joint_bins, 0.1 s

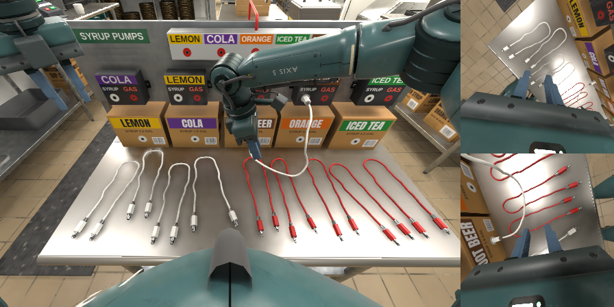R joints 108 9 -114 84 -75 91 -16, 464 -69 171, -4 -34 -94, -100 10 0, 30. L joints 139 56 -122 101 -66 93 -100, 437 303 335, 7 1 -100, 66 -75 4, 30. Torso joints 350. Base. Head 0 46. Camera 110 0 520, 70 0 -72, 0 -100 0

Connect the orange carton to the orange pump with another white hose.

127 126 128 127 130 128 139 70 131 130 127 125 130 133 127 70 128 128 128 128 128 128
